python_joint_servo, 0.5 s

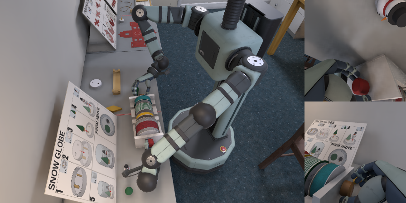R joints 99 26 34 131 -54 66 -61, 465 -3 68, 38 64 -67, 92 -19 34, 40, tips 12 13 105, 17 66 105, 3 66 105, -10 66 102. L joints 92 24 23 30 38 -113 39, 515 262 60, -19 -98 0, 49 -9 86, 40, tips 12 -13 104, 20 -66 106, 5 -66 105, -8 -34 55. Torso joints 651. Base. Camera 653 647 839, -23 -59 -77, -93 36 0
right.servo_j([1.729, 0.449, 0.591, 2.278, -0.948, 1.155, -1.057])
right.gripper.move(0.040)
right.move_thumb(0.012, 0.013, 0.105)
right.move_index(0.017, 0.066, 0.105)
right.move_middle(0.003, 0.066, 0.105)
right.move_ring(-0.010, 0.066, 0.102)
left.servo_j([1.608, 0.426, 0.399, 0.529, 0.666, -1.966, 0.681])
left.gripper.move(0.040)
left.move_thumb(0.012, -0.013, 0.104)
left.move_index(0.020, -0.066, 0.106)
left.move_middle(0.005, -0.066, 0.105)
left.move_ring(-0.008, -0.034, 0.055)
torso.move(0.651)
base.move(0.000, 0.000, 0.000)

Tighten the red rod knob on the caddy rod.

right.servo_j([1.704, 0.420, 0.576, 2.268, -1.034, 1.150, -1.119])
right.gripper.move(0.015)
right.move_thumb(0.012, 0.027, 0.105)
right.move_index(0.017, 0.052, 0.105)
right.move_middle(0.003, 0.052, 0.105)
right.move_ring(-0.010, 0.052, 0.102)
left.servo_j([1.613, 0.452, 0.428, 0.541, 0.561, -1.946, 0.773])
left.gripper.move(0.009)
left.move_thumb(0.013, -0.026, 0.104)
left.move_index(0.020, -0.056, 0.106)
left.move_middle(0.005, -0.052, 0.105)
left.move_ring(-0.008, -0.034, 0.054)
torso.move(0.652)
